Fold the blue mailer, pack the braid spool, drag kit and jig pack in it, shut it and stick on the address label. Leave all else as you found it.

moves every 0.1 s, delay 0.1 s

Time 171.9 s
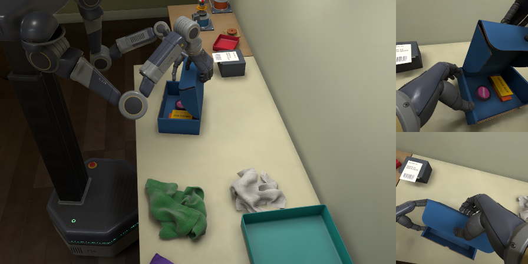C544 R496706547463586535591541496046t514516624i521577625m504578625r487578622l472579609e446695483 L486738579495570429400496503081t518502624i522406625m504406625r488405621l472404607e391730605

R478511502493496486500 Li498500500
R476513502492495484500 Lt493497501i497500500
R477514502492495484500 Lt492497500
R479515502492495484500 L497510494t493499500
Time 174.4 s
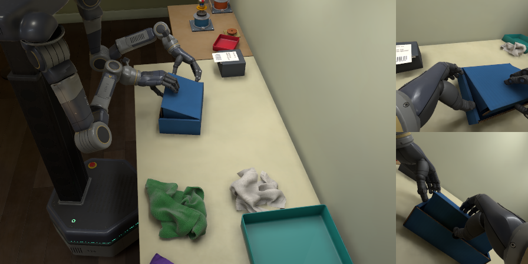C544 R469732549551586504585449508051t515515624i521581626m505581626r487580622l472582609e413718468 L486738579496570429400497503080t520501624i524406625m504406625r488405621l472404607e391730605

R496502499501500519500t500493500i500504500m500506500r500505500l501503500
R495502499501500519500t500494500i500502500m499503500r500503500l500503500
R496503499501500518500t500491500i500506500m499506500r500506500l500506499
R497505499501500518500i500505500m499504500e510499509
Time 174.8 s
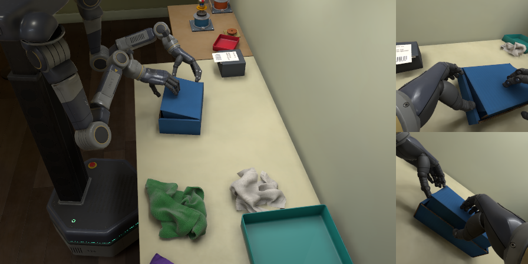C544 R467733549526596505596473508062t515510624i521587626m504588625r487585622l473587609e411721473 L486738579496570429400497503080t520502624i523406625m504406625r488405621l472404607e391730605

R498506499501500517500
R500506499501500515500i500499500
R501505499501500512500i500498500m500499500
R501504499501500510500m500497500
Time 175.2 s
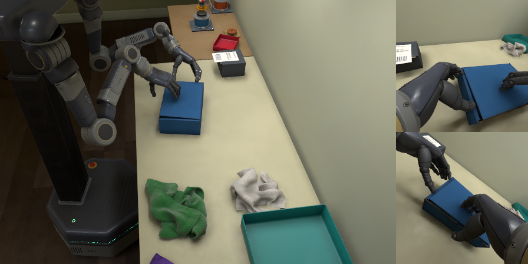C544 R465735549502600506600498508073t515505624i521591626m504594625r487589622l473591608e416720477 L486738579496570429400497503080t520502624i524406625m504406625r488405621l472404607e391730605

R501505499501500508500
R501506499501500505500m500495500
R499506499500500503500
Rm500496501
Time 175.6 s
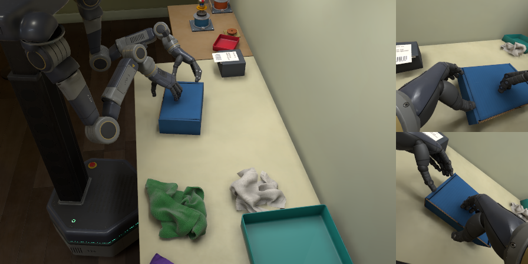C544 R465736549491599508599508508071t515504624i521589626m504592624r487589622l473591608e418719478 L486738579496570429400497503080t520502624i523406625m504406625r488405621l472404607e391730605

hold
hold
R498499499m500495502 L497502496
R498493499 L497495498501499501500
R499485500m500496502 L498486501
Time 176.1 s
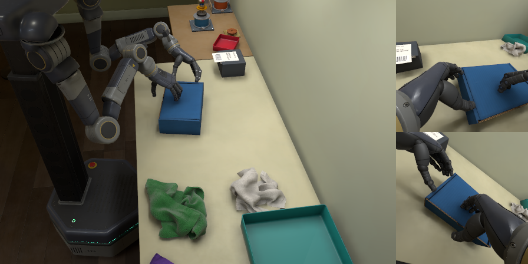C544 R465736549491599507599509508071t515504624i521589626m504590625r487589622l473591608e419719478 L486738578495570429400496503080t519501624i523405625m504406625r488405621l472404607e391730605

R500480499500499501500t500504500i500496500m500495500r500496500l500493501 L499479507501499499500t499497501i500505501m500503500r500508500l500507502
R505485492498490503500t500512500i500489500m500489499r500488500l500485501e515487492 L502484517507496494500t500487501i500509501m500505500
R512492484495481505500t500512500i500489500m500487499r500488500l500486501 L507492524513493488500t500496500i500503500m500503500r500503500l500501500
R517494478493476506500t500511500i500489500m500487500r500488500l500488500 L511496526516491485500t500492499i500508499m500509500r500507500l500505501
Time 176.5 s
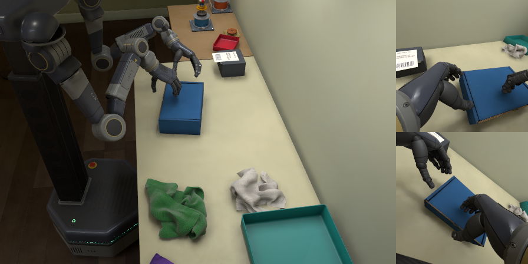C544 R466730548487599505598512514060t515509624i521585626m504582626r487585622l473584609e424715477 L486732582500574432400500500072t515496625i521410626m504409625r488411621l473410609e392730606

R519494476492474506500t500510500i500488500m500488500r500488500l500489500 L512497528518490484500t500493499i500509499m500512500r500512500l500513501
R519495477492473507500t500509500i500488500m500489500r500488500l500489500 L512497529519490483500t500490500i500511500m500512500r500512500l500515501
R517495477493472507500t500510500i500488500m500494500r500490500l500495500 L512497529519490483500t500489500i500512500m500512500r500512500l500511500
R517494477493472507500t500510500i500494500m500496500l500497500 L512498529518490483500t500490500i500510500m500505500r500505500l500503500
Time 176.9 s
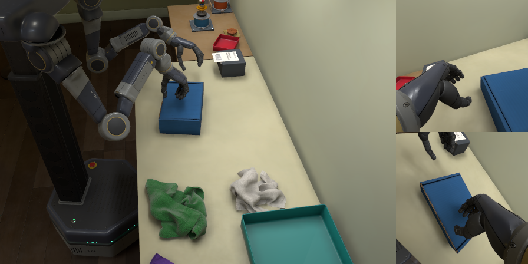C544 R474727537479597487585525547031t515522625i521569626m504566626r487569622l473568609e431707470 L493731595527585456404525489051t515486624i521420625m504421626r488422621l473422610e386730602

R517495477492473506500t500504500i500496500 L512498528518490483500i500505500m500506500r500505500l500504500
R517495478492473506500t500501500 L512499528518490483500t500497500i500503500m500504500
R516495478492473506500t500504499i500496499m500498499l500499500e517474496 L513499528518490483500t500497499i500503499m500502499
R515495479493474506500t500502500i500499500m500499500 L512499527518491484500t501486496i500509498m500504498
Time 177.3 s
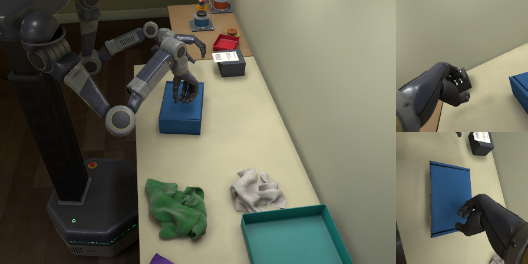C544 R482725527478592467556539573018t515530625i521562626m504562626r487563622l473565609e438697467 L500730609553583485415551486033t515477624i521429625m504429626r488429621l473428609e380729597

R513496481494477506500 L510499524516492486500t500497500i500502500m500502500
R508497489496486503500m500501500 L505500515509494491500t500492499i500503500m500503500
R502499496 Lt499507502i500495501m500499501
hold
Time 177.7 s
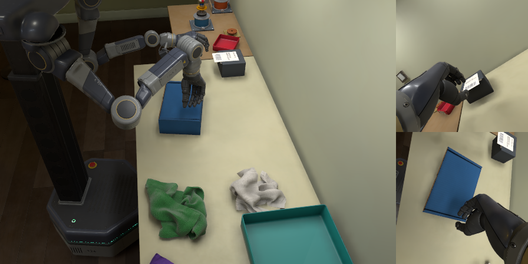C544 R488723519484587453528549582015t515531624i521561626m504561625r487563622l473564609e443689466 L505730619568572510428569490022t516470623i521434625m504432625r488430621l473428609e377728596

hold
hold
hold
hold
R498499501
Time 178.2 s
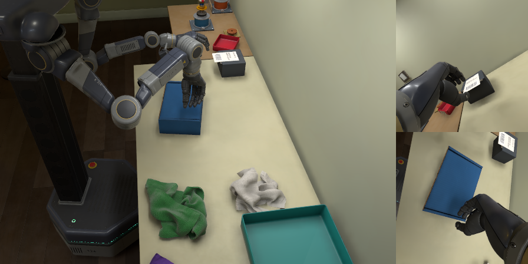C544 R488723518485587453528550582016t515531625i521561626m504562625r487563622l473564609e443689466 L505730619569572510429569490029t515475624i521431625m504431625r488430621l473428609e377728596

hold
hold
hold
L506507500501501498500
L511514500501501495500
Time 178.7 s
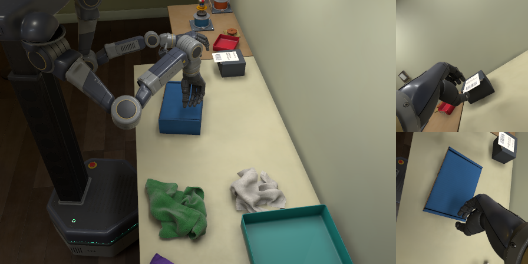C544 R488723519485587453528550582016t515531625i521561626m504562625r487563622l473564609e443689466 L505730619569572510429569490029t515475624i521431625m504431625r488430621l473428609e377728596

L513516501501500494500
L512515501501500495500t500496500i500503500m500504500r500504500l500504500
L511512502500500496500i500504500m500505500r500505500l500505500
L511510502500500497500t500496500i500504500
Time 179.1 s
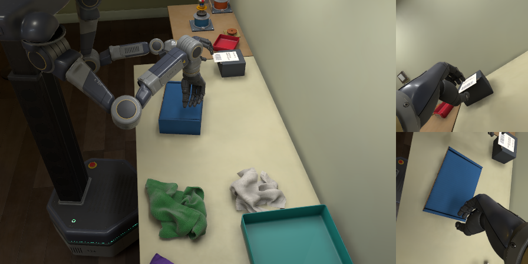C544 R488723519485587453528550582016t515531625i521561626m504562625r487563622l473564609e443689466 L511736620574567510434575491028t515475624i521431625m504431625r488431621l473429609e380729599

L511507502t500497500i500501500m500501500
L511504502500500499500t501493498i500503499m500501499
L511502502t500498500i500501500m500501500
L510501502t500495499i500503500m500502500
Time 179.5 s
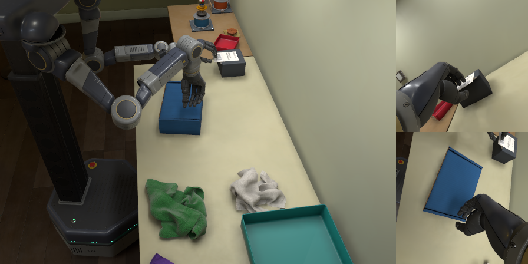C544 R488723519485587453528550582016t515531625i521561626m504562625r487563622l473564609e443689466 L516739620575565510436576491019t515469624i521435625m504435625r488435621l473433609e384730601

L507500501501500499500t500493498i500504499m500503499
L503500501t500503500i500500501m500499500
Li500498501
Lt499506502i500498501m500499501l500501500
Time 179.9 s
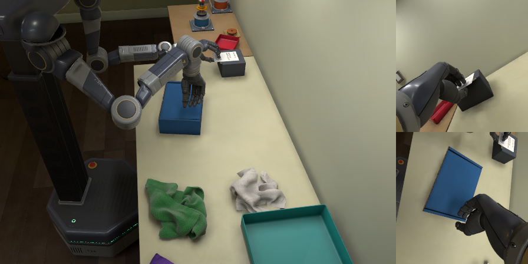C544 R488723519485587453528550582016t515531625i521561626m504562625r487563622l473564609e443689466 L520739621576565511436576491010t516464622i521438625m504438624r488435621l473433609e387730602

Lt500499501i500506500m500504501r500505500l500506500
hold
Lt500495500i500506500m500505500r500505500l500506500
Lt500496500i500506499m500506499r500505500l500506500
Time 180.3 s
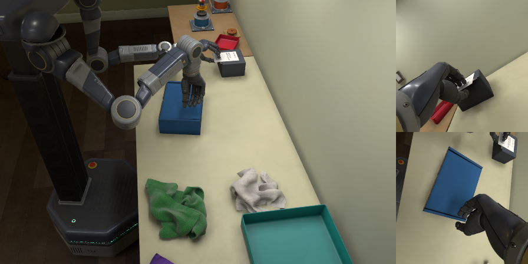C544 R488723519485587453528550582016t515531625i521561626m504562625r487563622l473564609e443689466 L520739621576565511436576491013t515468624i521441626m504439626r488439622l473438610e387730602

Lt500496500i500501499m500506499r500505500l500506500
Lt500496500m500501499r500505500l500506500
Lt500498500i500501500m500501500r500506500
Lt500494498i500504499m501503498
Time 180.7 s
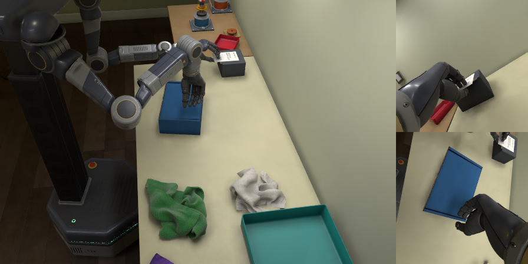C544 R488723519485587453528550582016t515531625i521561626m504562625r487563622l473564609e443689466 L519739621576564511436576492008t515465625i521443625m503442626r488444622l473445610e387730602

Lt501493498i500506499r500501499
Lr500502499
Lm500503499
Lr500501500
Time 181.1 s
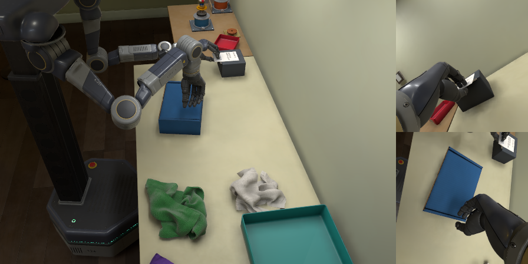C544 R488723519485587453528550582016t515531625i521561626m504562625r487563622l473564609e443689466 L519739621576564511436577492004t515463624i521444626m504443625r488446622l473447610e387730602

hold
Lt501493497i499505498m500503499r500502499
Lt501492497
L498499499t501492497i499506498m500504499
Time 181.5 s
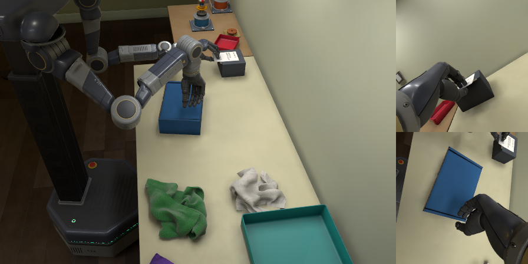C544 R488723519485587453528550582016t515531625i521561626m504562625r487563622l473564609e443689466 L519739621576564511436577492003t515462624i521444625m504443625r487446622l473447610e387730602

L496495499t501492498i500507498
L493490499499500500500i500508497m500504498r501503499l500501500
L489486499499500499500t501492497i500509496m500505498
R498499499 L487481499500499499500t501492497i499508497l500502500
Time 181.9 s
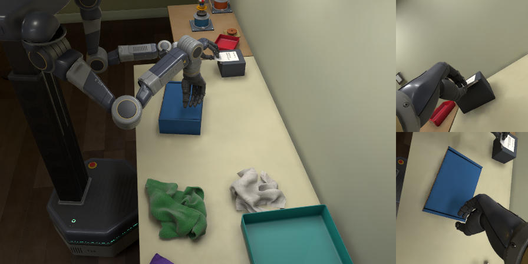C544 R488723519484587453528550582016t515531625i521561626m504562625r487563622l473564609e443689466 L519737621576564511437577492000t515459623i521446625m504445625r487447621l473447610e387730602

L489478499500499498500m500502500
L490472499
L490467498500500499500t501496499i500505498m500501500r500499500
L487464493
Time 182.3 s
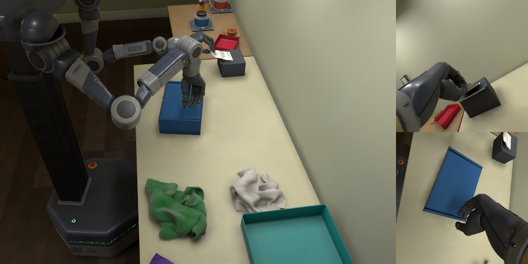C544 R488723518485587453528550582016t515531625i521561626m504562625r487563622l473564609e443689466 L514727620578562511439579491000t515458623i520447625m504447624r488449621l473449610e383730601

L483463482500501500500e492500501
L480471470500503499500i500504499
L480485459500504499500
L481496455500503499500t501494498i499505498
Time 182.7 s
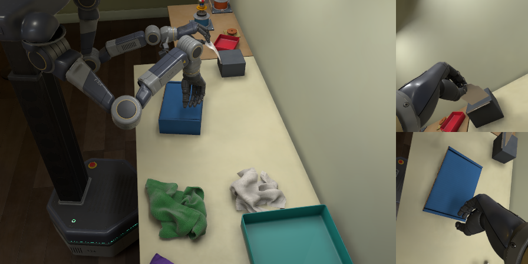C544 R488723519485587453528550582016t515531625i521561626m504562625r487563622l473564609e443689466 L507713612579561509439579493000t515459623i521448625m504447625r488448621l473449610e379729600

L481500452500503499500i499504498r500499500
L481501452500504499500
L482502452500504499500
L482502452500504499500
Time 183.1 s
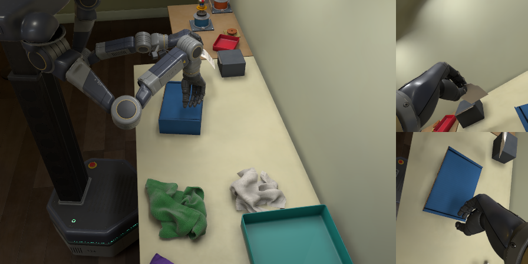C544 R488723518485587453528550582016t515531625i521561626m504562625r487563622l473564609e443689466 L499712592580560505440580496000t515459623i521448625m504447625r488447621l473449610e369727597

L481502452500504499500i500505498m500502499
L481502451500504498500e483490480
L481501451500505498500e488493492
L481501452500505499500
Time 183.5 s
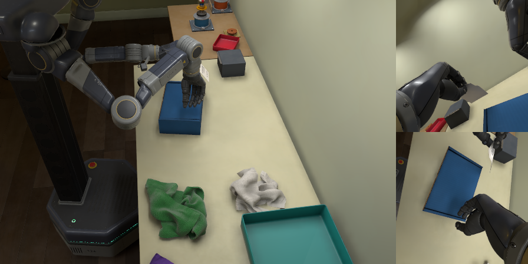C544 R488723518485587453528550582016t515531625i521561626m504562625r487563622l473564609e443689466 L492713571581559501441581499000t515459623i521448625m504447624r488447621l473449610e361723587

L482501453500504499500
L483501457500503499500
L485501464500503499500e506504505
L490501476t501492497i499506498e504502501
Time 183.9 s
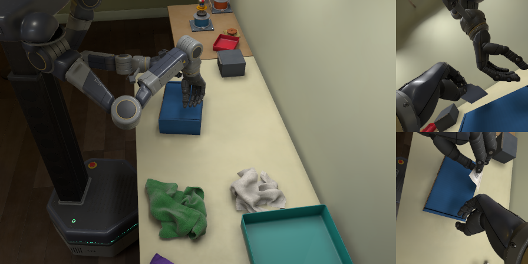C544 R488723518485587453528550582016t515531625i521561626m504562625r487563622l473564609e443689466 L484713550582558496442582502000t515459623i521448625m504447624r488447621l473449610e360723590

L495500490t501494498i499505498r500499500
L498500499500501500500
hold
hold
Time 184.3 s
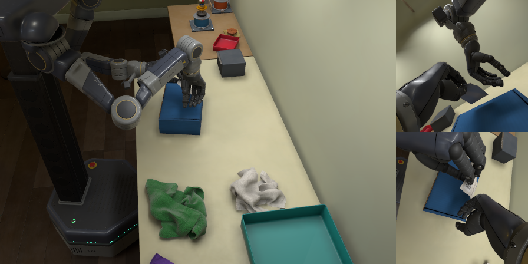C544 R488723518485587453528549582016t515531625i521561626m504562625r487563622l473564609e443689466 L482714543582557495443582504000t515459623i520448625m504447624r488447621l473449610e361723590

hold
hold
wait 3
R500501507 L494510501500500498500
R501503514 L490520501500500497500
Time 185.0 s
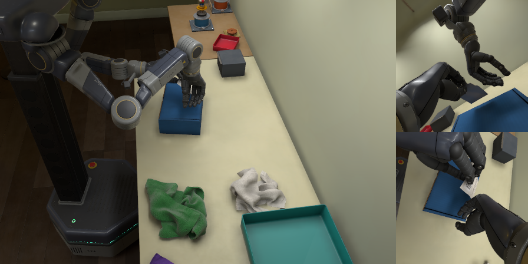C544 R488723518485587453528550582016t515531625i521561626m504562625r487563622l473564609e443689466 L482714543582558494443582504000t515459623i520448625m504447624r488446621l473449610e361723590

R502504517 L489522501500500496500
R502504517 L490520502
R501504517 L491518501500500498500
R501505518500500500500 L492516501
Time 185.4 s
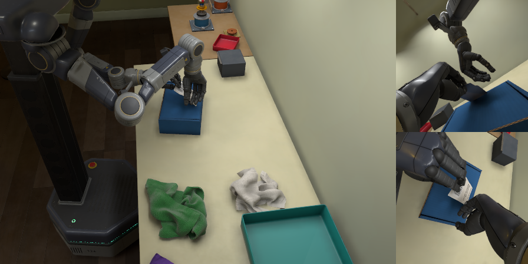C544 R489725525484587453528550582016t515531625i521561626m504562625r487563622l473564609e445689471 L478722543584554494446584504000t515459623i520448625m504447624r488446621l473449610e361724599

R501506521 L493515501500500501500t501495498
R501507523 L493515501500499503500
R500508524 L494515501500499503500e494497497
R500509523500500500500 L494513501500500504500e493497496
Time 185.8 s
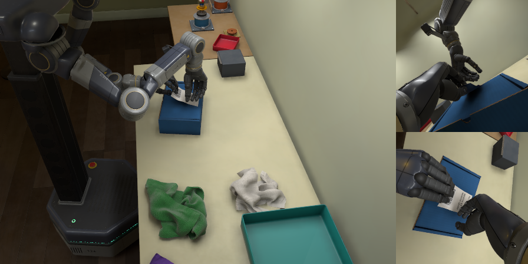C544 R490728533484587453527550582016t515531625i521561626m504562625r487563622l473564609e448689477 L475729544584554495446584504000t515459623i520448624m504447624r488446621l473449610e360724601

R499510519 L496507501
R500510514 L498502500
R500511508e501500505
R499512503
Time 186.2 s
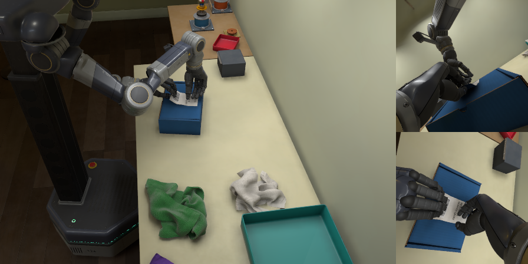C544 R490732542484587453527550582016t515531625i521561626m504562625r487563622l473564609e449690484 L474733544582557495443582504000t515460623i520448624m504447624r488446621l473449610e358723600

R499511500
R499511500i500501500
R498510499m500502501
R498508497i500506501
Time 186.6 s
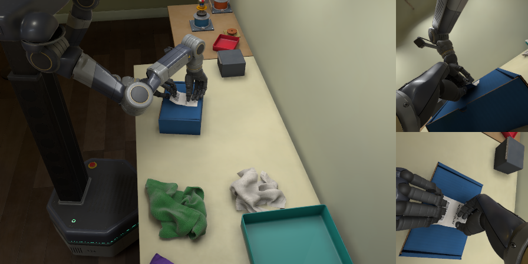C544 R491736543485587453528549583011t515531625i521557624m504558623r487562622l473564609e449690484 L474733544582557495443582504000t515460623i520448624m504447624r488446621l473449610e358723600

Ri500508502m500507503 Lt500493498i500505498
Ri500509502m500508504
Ri501509503m499509504 Lt500495499i500504499
Ri501510503m499509504 Lt500498500i500501500m500501500
